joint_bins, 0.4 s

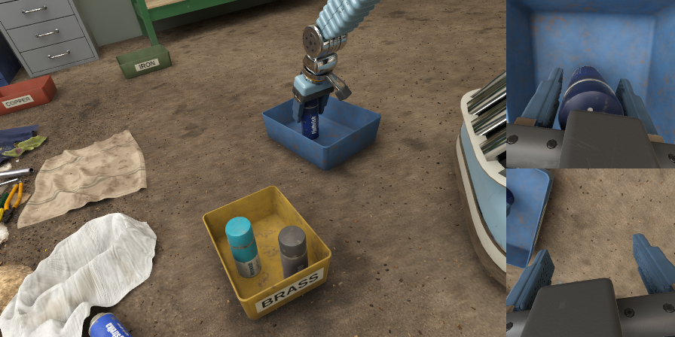R joints 10 49 -21 89 -5 36 -19, 539 -406 262, 0 0 -100, 0 -100 0, 94. L joints -27 106 -4 38 -18 27 -3, 596 -197 79, 24 -24 -94, -70 -71 0, 62. Torso joints 116. Camera 423 534 484, 36 -71 -61, -93 -34 -15

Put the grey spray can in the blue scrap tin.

128 128 128 128 128 128 128 255 122 102 125 162 128 121 134 169 128
